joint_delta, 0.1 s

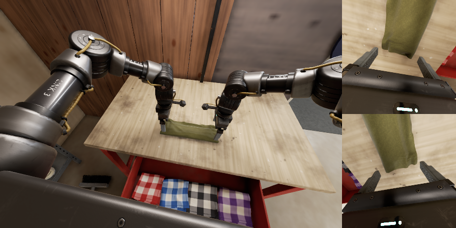R joints 96 16 -119 91 -63 5 76, 538 -147 883, 0 0 -100, 100 0 0, 108. L joints 96 12 -119 90 -62 6 78, 538 121 883, 0 0 -100, -100 0 0, 108. Torso joints 766. Base. Camera 125 14 1457, 63 12 -77, 18 -98 0

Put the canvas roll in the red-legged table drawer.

R492501498499504493498500 L492502498499504493498500 B500500500
